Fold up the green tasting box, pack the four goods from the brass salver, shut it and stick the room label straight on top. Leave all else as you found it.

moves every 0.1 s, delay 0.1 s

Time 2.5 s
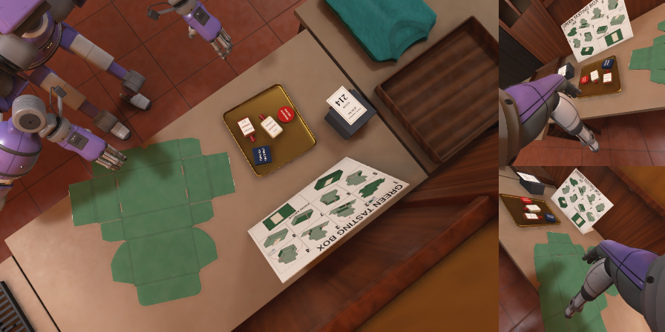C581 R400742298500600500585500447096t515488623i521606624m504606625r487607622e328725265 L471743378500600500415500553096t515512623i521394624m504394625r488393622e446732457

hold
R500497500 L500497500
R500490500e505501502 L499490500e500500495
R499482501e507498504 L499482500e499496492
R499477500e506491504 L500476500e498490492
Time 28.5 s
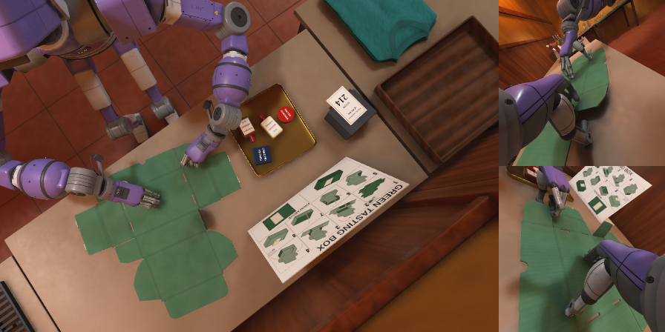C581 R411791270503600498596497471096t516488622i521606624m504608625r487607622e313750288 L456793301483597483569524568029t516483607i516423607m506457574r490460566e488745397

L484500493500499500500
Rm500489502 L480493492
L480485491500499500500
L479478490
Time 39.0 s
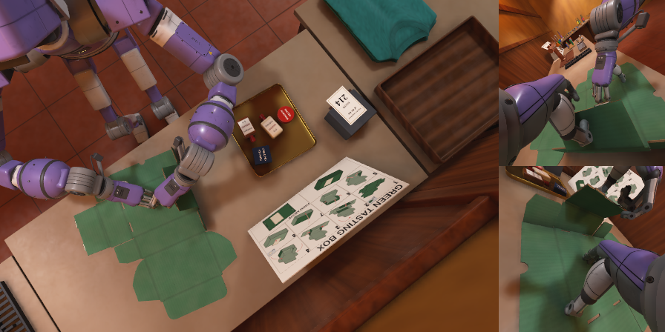C581 R411790271503600498596497471096t516490622i521606624m504605626r487607622e313751288 L442763268491599491574513566028t516483606i516423607m506457574r490460566e483741353

R498480502 L510475503503498497500t500501500
R499473500t499498501m501495501 L508480502502498498500
R500484500t498497501m499504499 L504491502
Rm499506498
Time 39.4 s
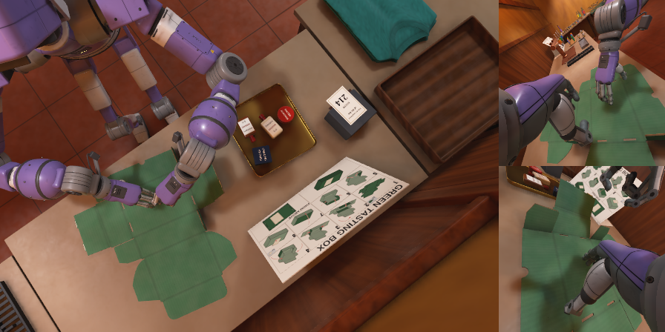C581 R410784271501600500596499471096t517491623i521606624m505599627r487607622e313748286 L446753269495600495573507568029t516483607i516423607m506457574r490460566e486736351

Rt499499500m499506498
hold
Lt500501501i500498503m500500501
Lt501505509i500492511m500499513
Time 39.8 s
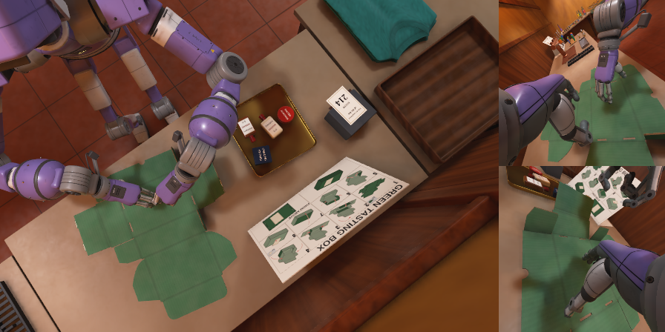C581 R410783271500600500596500471096t516488623i521606624m504606625r487607622e314748285 L447752270495600495572507569029t516484607i516423607m506457574r490460566e486735352

Lt502514515i502482516m499488534
Lt500522514i506477512m499458546
Lt498522507i506486506m501445534
Lt500514501i505495501m501455514
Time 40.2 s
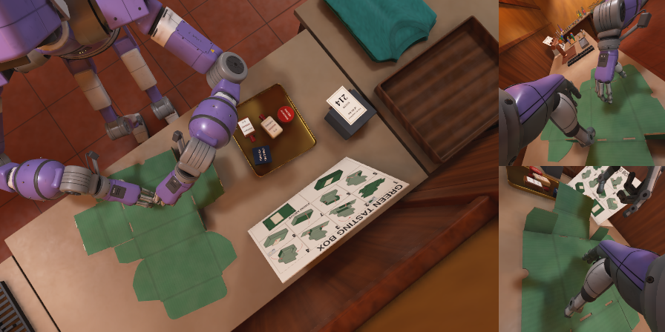C581 R410783271500600500596500471096t516488623i521606624m504607625r487607622e314748285 L447753270495600495572507569061t517498622i518402624m505442611r490460566e486735352

Lt499506499i503497499m501475501
hold
hold
Li500499500
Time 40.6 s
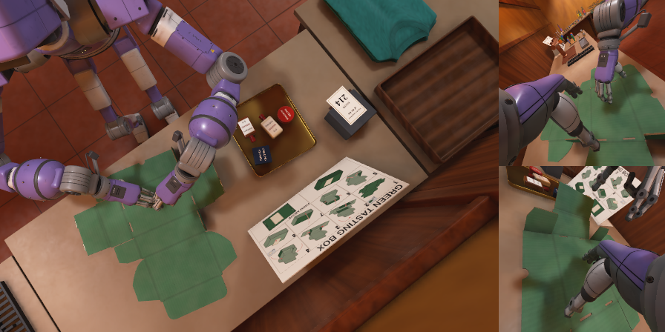C581 R410783271500600500596500471096t516488623i521606624m504607625r487607622e314748285 L447753270495600495572507569096t516512623i524395624m506395625r490460566e486736352

Rm500499500
Ri498500500m500488501r500494501
Ri496500500m500457488r500467498
Ri495500500m502443464r502439474
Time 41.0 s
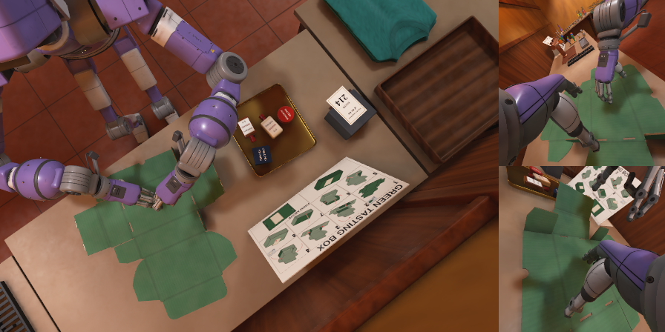C581 R410783271500600500596500471096t516488623i521606624m504603626r488605622e314748285 L447753270495600495572507569096t515512623i524394624m506394625r490460566e486736352

Rm502459455r502447453
Ri498500500m502482468r504473452
Rr501494475
Rm500498493
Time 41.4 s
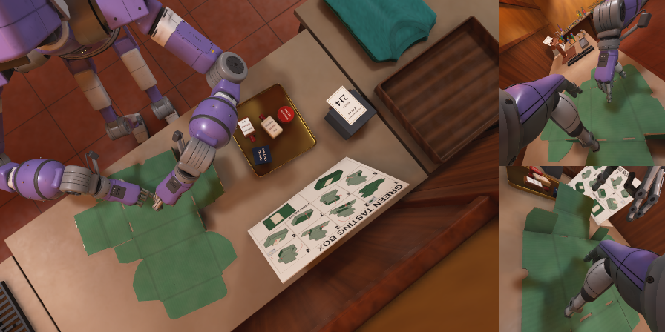C581 R410783271500600500596500471072t515488623i516604624m506545582r490541578e314748285 L447753270495600495572507569096t515512623i524394624m506394625r490460566e486736352

Rr500500495
hold
hold
R496499483500497499500t500508501i500497501 L493508493502497498500
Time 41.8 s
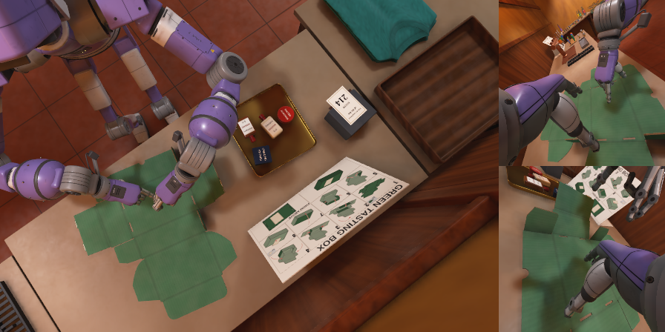C581 R410783271500600500596500471072t516488623i515606624m506543575r490540567e314748285 L447753270495600495572507569096t515512623i524394624m506394625r490460566e486736352

R492498466500494498500t500513501i500492501 L486517486503494497500
R490498458500493497500t500514499i500489501 L484523484503494497500e490504487
R490498458499493497500t499512495i499488499 L486528486503494498500
R491498459499493498500t500512487i500487490 L491533491502496498500
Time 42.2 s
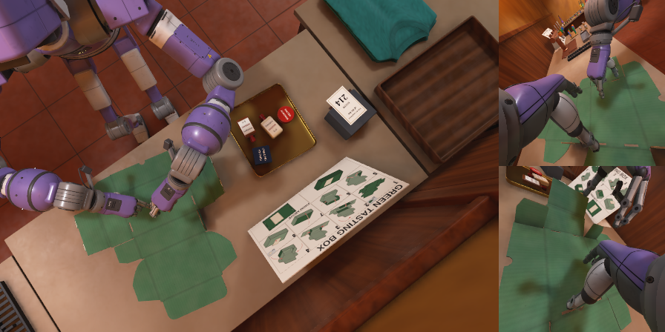C581 R407783260502600500597498478054t516501624i515597625m506543575r490540566e312744284 L442759265498600498568502573096t515512623i524394624m506394625r490460566e483737347

R491497459500493498500t500511484i500486483 L495539496
R490497459500493497500t500504491i501490485 L498542498
R490498460499493497500t500503495i501497493 L500540500
R491498460499493498500t500503499i500500501m500500499 L500537500
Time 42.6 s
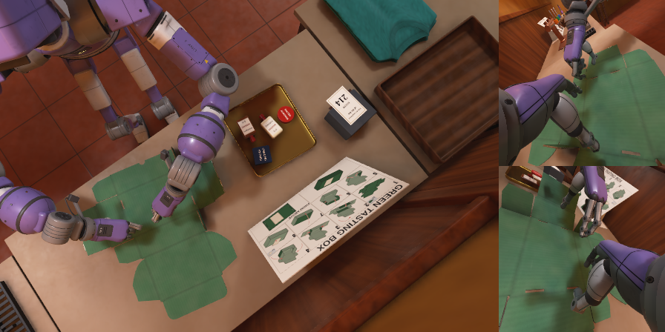C581 R403782242506600501599494488031t516514609i516578609m506543575r490540566e314741281 L440775262500600500566500576096t515512623i524394624m506394625r490460566e479743347

R490499459499493498500t501510497i501494499m500500497r500500498 L500534500
R490498460499493498500t500501500i500498499m501500500r501500500 L500524500
R491500462499493498500t500505499i501494497m500500499r500500498 L500516501500499500500
R495506477t500496500i500503500m500500501r500500501 L500512500
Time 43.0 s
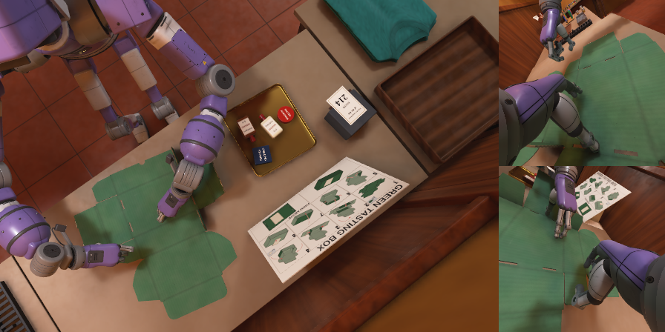C581 R399781224510600501600490499023t516521607i516574608m506543573r490540565e322737276 L440789263500600500566500576096t515512623i524394624m506394625r490460566e476748350

R498513492 L500512500
R499517499t500496500
R499518499 L501511501m499498502
R499519499 L501510501m499497502
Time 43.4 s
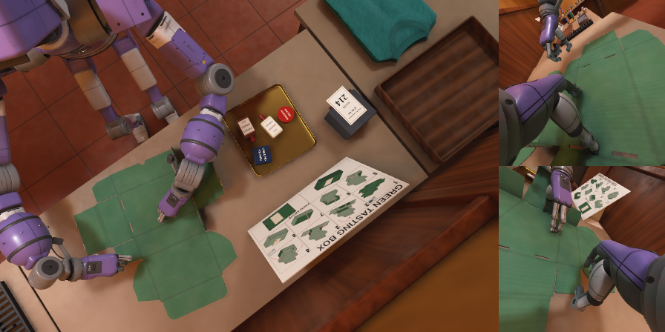C581 R398785219511599500599489502028t516517607i516577608m506543574r490540566e328737275 L439791262499600498565502576096t515513623i524394624m507395624r490460566e476749351

R500517499
R501510499 Lm499496502
R501504499 Lt499499500
Lm498495501
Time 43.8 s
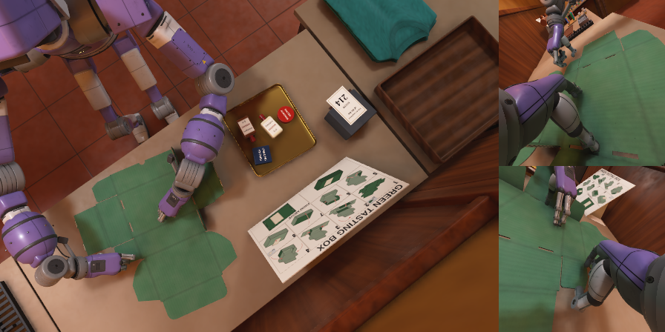C581 R398791219511599500599489502029t516517607i516577608m506543574r490540566e330739276 L440791262499600497565503576096t515513623i524394624m507396625r490460566e476749351

Lt499499500
Lm498495501
Lt500498500m498494500
R500501498
R500502497
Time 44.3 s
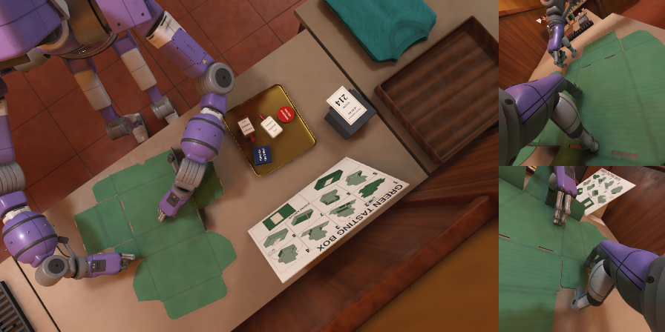C581 R398791219511599500599489502029t516517607i516577608m506543574r490540566e330739276 L440791262498600497565503576096t515512622i524394624m507395625r490460566e476750351

Lt500498500m498494500
Lt500497501
Lt500495501m497493500
hold
hold
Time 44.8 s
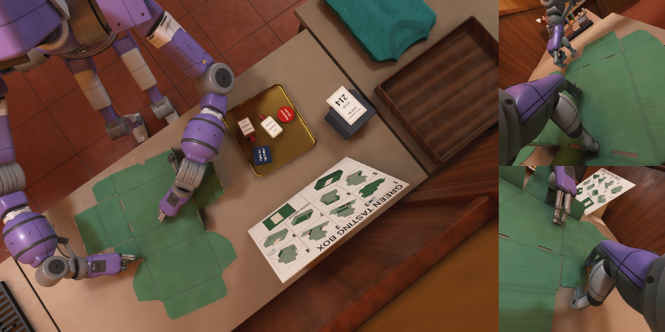C581 R398791219511599500599489502029t516517607i516577608m506543574r490540566e330739276 L440791262499600497565503576096t515512622i524394624m506393625r490460566e476749351

Lm498497501
Lm499499501
Lt499496501m499500501
Lm499500501
Lm499501501
hold
R501504499 Lm499501501
R501511500 Lm499502502
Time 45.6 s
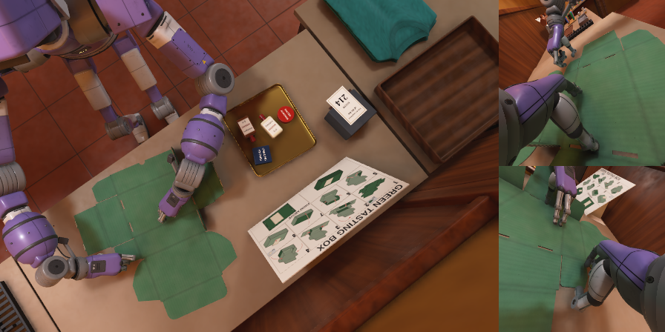C581 R398791218511599500599489502029t516517607i516577608m506543574r490540566e330739276 L440791262499600497565503576096t515512622i524394624m506391625r490460566e476749351

R503513501
R505508501 Lm500503502
R507503501 Lm500503501
R507503502 Lm500504501
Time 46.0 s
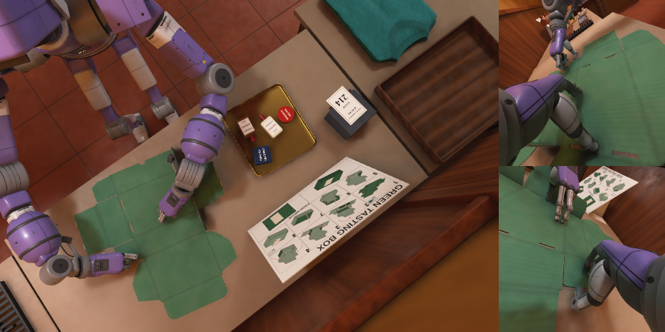C581 R399795219510599500599490502029t516516607i516577608m506543574r490540566e332740277 L440791262499600497565503576096t515512622i524394624m506391625r490460566e476749351

R507503502
R506503502
R506501502t501502499 Lm500504502
R506498502t501503499 Lm500505502
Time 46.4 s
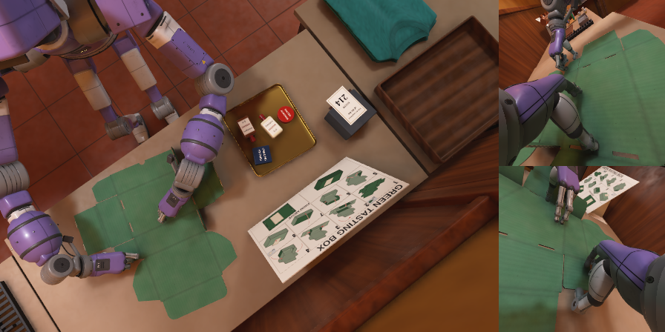C581 R399794219510600500599490502031t515514607i516577608m506543574r490540566e332740277 L440791262499600497565503576096t515512622i524394624m506392625r490460566e476749351

R507494502
R508488502t503504498e497494497
R510484503t503505498 Lm501505502
R511482505t504505497
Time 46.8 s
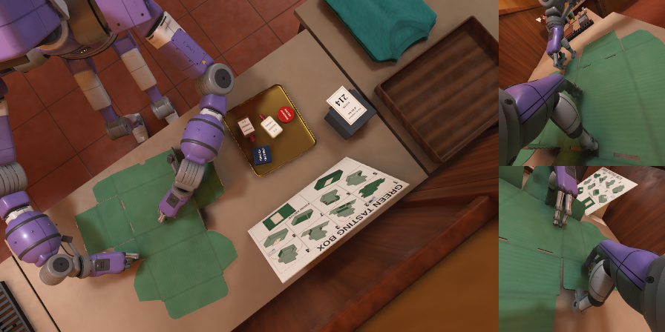C581 R400791220510599500599490502031t514515608i516577608m506543574r490540566e331739276 L440791262499600497565503576096t515511622i524394624m505394625r490460566e476749351

R513484506
R514487506
R514491506t504503498
Rt504503498
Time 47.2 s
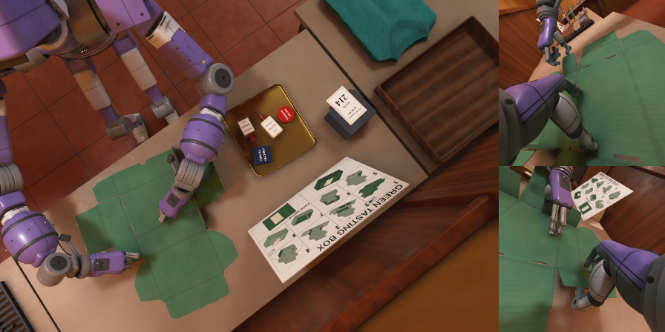C581 R403783221510599500599490502028t515517606i516577608m506543574r490540566e330736275 L440790262499600497564503576096t515511622i524394624m505394625r490460566e476749351

R500504501501499499500 Lm502503501
R488506495501500497500t503500500
R482511492500500495500
R484516492500501494500t499497501
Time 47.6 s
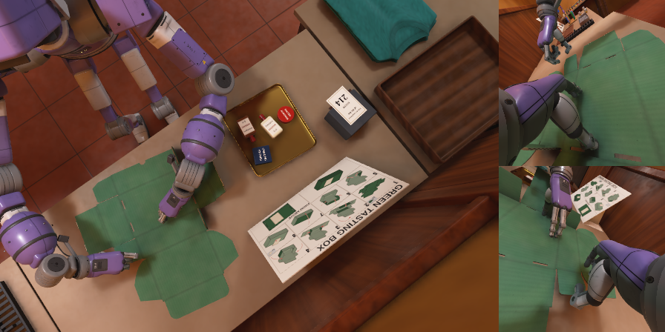C581 R401783220513599500599487503026t519520605i516577608m506543574r490540566e330736275 L440791262499600497564503576096t515511623i524394624m506394625r490460566e476749351

R491521496500500493500t498497501 L500511503503501499500m502503502
R496525498500500493500t497498501 Lt500497501
R499521499500500494500
R501511499
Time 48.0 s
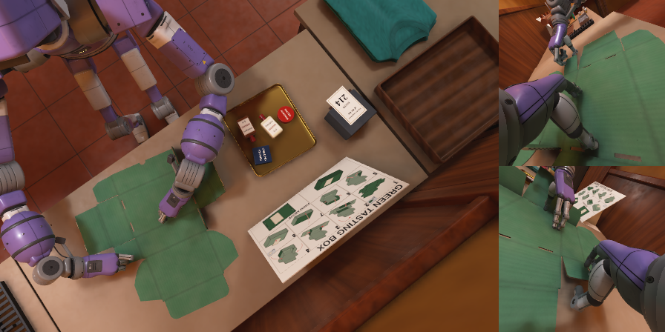C581 R398792219523597500597477503028t516517607i516577608m506543574r490540566e329741277 L440790262499600497564503576096t515511623i524394624m506394625r490460566e476749351

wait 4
Rt500499500
hold
hold
Lm502502501
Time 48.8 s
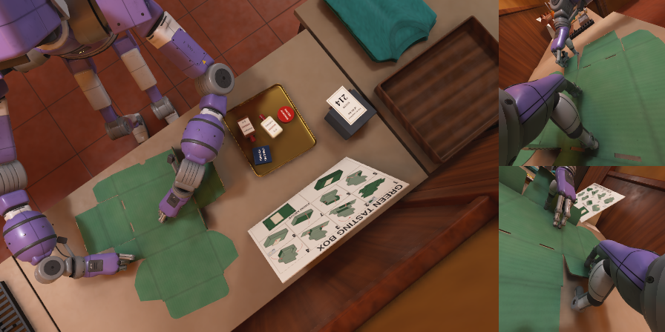C581 R398793219524597500597476503029t516516607i516577608m506543574r490540566e329742278 L440790262499600497564503576096t515510623i524394624m506394625r490460566e476749351

hold
R501501500
R509501503
R518499506501499500500
R522493508
R522485507
